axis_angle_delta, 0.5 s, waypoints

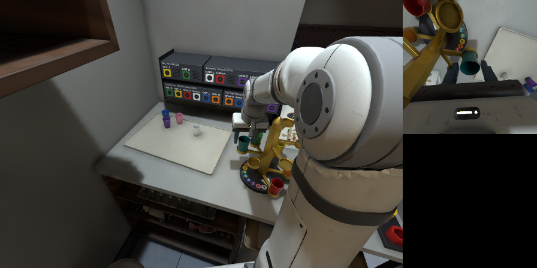R 499 -74 174, 20 -3 -98, 15 99 0, 52. Base. Head -6 39. Camera 9 141 621, 77 -8 -63, -11 -99 0

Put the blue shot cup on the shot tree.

position: 0.2 0.3 2.6; rotation: 0.06 0.99 -0.10 0.1; gripper: 5.1
base: 0.0 0.0 0.0
